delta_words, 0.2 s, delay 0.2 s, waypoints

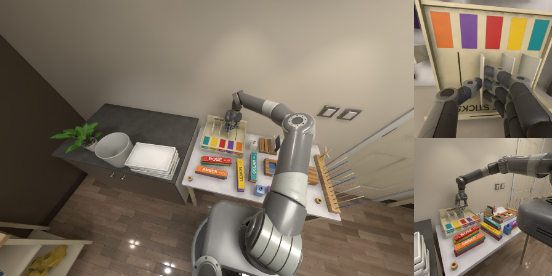R 174 793 710, -8 99 6, -97 -9 23, 0, tips 0 -12 176, 30 9 178, 0 9 178, -30 10 177. Base. Camera 950, 0 79 61, 100 0 0

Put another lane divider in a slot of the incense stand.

R down 4 away 2 tipnear 2 open 1t500512495i500495498m500491496r500496499 B500500500
